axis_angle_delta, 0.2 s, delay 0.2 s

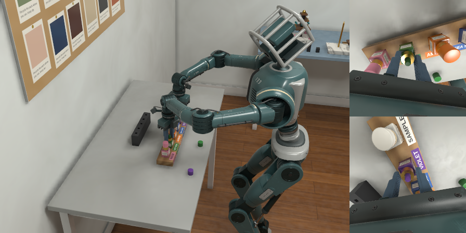R 520 -71 81, 0 0 -100, -98 21 0, 35. L 520 153 81, 0 0 -100, -48 -88 0, 30. Base. Camera 141 1683 1208, 19 -82 -54, -98 -22 0

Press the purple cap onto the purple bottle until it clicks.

left position: 0.0 0.0 0.6; rotation: -0.04 0.01 -1.00 0.3; gripper: 4.0
